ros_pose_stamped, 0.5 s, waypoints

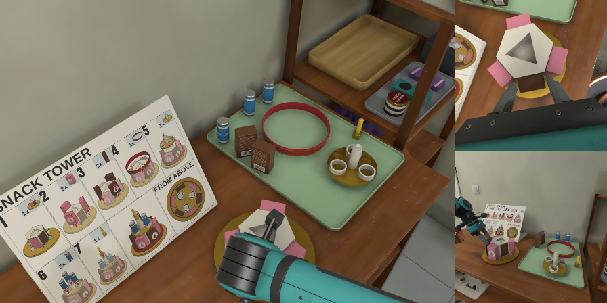R 599 44 103, 29 -41 -87, -81 -58 1, 61. Camera 305 364 918, 51 -42 -75, -64 -77 -1
pose: {position: {x: 0.5987, y: 0.0439, z: 0.1032}, orientation: {x: 0.859, y: -0.442, z: 0.229, w: 0.121}}
gripper: {position: 0.0607}

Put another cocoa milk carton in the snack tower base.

pose: {position: {x: 0.6792, y: -0.0164, z: 0.1599}, orientation: {x: 0.901, y: -0.390, z: 0.173, w: 0.077}}
gripper: {position: 0.0688}
